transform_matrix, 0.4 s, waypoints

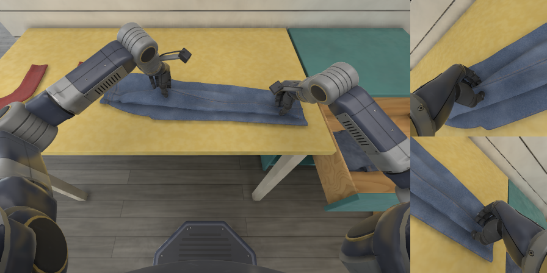R 519 -254 829, 0 0 -100, 100 -1 0, 24, tips 15 27 124, 21 66 125, 4 66 125, -13 67 122, -28 69 109. L 578 135 841, -17 0 -99, -99 0 17, 14, tips 15 -35 123, 21 -62 124, 4 -66 124, -13 -62 122, -28 -63 109. Base. Head 0 58. Camera 103 0 1313, 53 0 -85, 0 -100 0
right matrix: 0.009 1.000 -0.003 0.519 1.000 -0.009 0.000 -0.254 0.000 -0.003 -1.000 0.829; gripper: 0.024; thumb: 0.015 0.027 0.124; index: 0.021 0.066 0.125; middle: 0.004 0.066 0.125; ring: -0.013 0.067 0.122; little: -0.028 0.069 0.109
left matrix: -0.003 -0.985 -0.172 0.578 -1.000 0.004 -0.002 0.135 0.003 0.172 -0.985 0.841; gripper: 0.014; thumb: 0.015 -0.035 0.123; index: 0.021 -0.062 0.124; middle: 0.004 -0.066 0.124; ring: -0.013 -0.062 0.122; little: -0.028 -0.063 0.109
base: 0.000 0.000 0.000
head: 0.000 1.012

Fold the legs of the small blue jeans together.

right matrix: 0.009 1.000 -0.004 0.519 1.000 -0.009 0.000 -0.254 0.000 -0.004 -1.000 0.829; gripper: 0.000; thumb: 0.018 0.055 0.114; index: 0.021 0.053 0.121; middle: 0.004 0.059 0.122; ring: -0.013 0.061 0.122; little: -0.028 0.063 0.109
left matrix: -0.004 -0.987 -0.163 0.577 -1.000 0.003 0.006 0.134 -0.005 0.163 -0.987 0.841; gripper: 0.025; thumb: 0.015 -0.026 0.124; index: 0.021 -0.067 0.126; middle: 0.004 -0.067 0.125; ring: -0.013 -0.068 0.122; little: -0.028 -0.070 0.109
head: -0.002 1.011
